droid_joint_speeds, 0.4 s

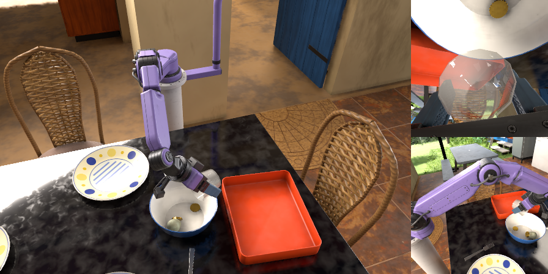R joints 39 -32 62 59 37 76 -133, 587 -19 148, -13 60 -79, -94 -33 -10, 77. Camera 1215 -226 918, -71 23 -66, 31 95 0

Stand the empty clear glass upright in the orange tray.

[-0.09, -0.25, -0.27, 0.29, -0.52, -0.60, 0.28, 0.29]
